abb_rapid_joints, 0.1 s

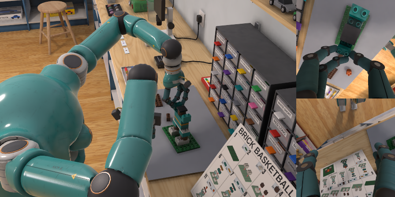R joints 123 63 -60 120 118 -101 6, 366 -102 278, 0 1 -100, 9 100 1, 126, tips 0 -75 146, 12 74 147, -12 74 147. L joints 97 94 -64 121 -83 86 -85, 447 312 154, 10 2 -99, -73 -68 -9, 10, tips 0 15 144, 12 -25 147, -12 1 139. Torso joints 404. Base. Camera 446 -827 955, -8 82 -57, 100 9 -1
T_ROB_R: MoveAbsJ [123.5,62.7,-59.9,120.0,117.6,-101.1,5.5], vmax, fine, tool0;
T_ROB_R: g_MoveTo 126.1;
T_ROB_R: Set_thumb [0.0,-74.9,145.6];
T_ROB_R: Set_index [11.5,73.6,146.7];
T_ROB_R: Set_middle [-11.5,73.6,146.7];
T_ROB_L: MoveAbsJ [97.2,93.6,-64.3,120.9,-83.1,85.9,-85.2], vmax, fine, tool0;
T_ROB_L: g_MoveTo 10.4;
T_ROB_L: Set_thumb [0.0,15.2,144.0];
T_ROB_L: Set_index [11.5,-25.3,147.4];
T_ROB_L: Set_middle [-11.5,0.6,138.9];
Set_torso [404.1];
Set_base [0.0,0.0,0.0];

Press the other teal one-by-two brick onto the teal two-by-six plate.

T_ROB_R: MoveAbsJ [123.5,62.6,-60.0,119.9,117.6,-101.2,5.5], vmax, fine, tool0;
T_ROB_L: MoveAbsJ [96.5,93.7,-64.6,121.1,-83.6,85.2,-85.3], vmax, fine, tool0;
T_ROB_L: g_MoveTo 0.0;
T_ROB_L: Set_thumb [0.0,-4.2,135.2];
T_ROB_L: Set_index [11.5,9.5,132.5];
T_ROB_L: Set_middle [-11.5,1.4,138.5];
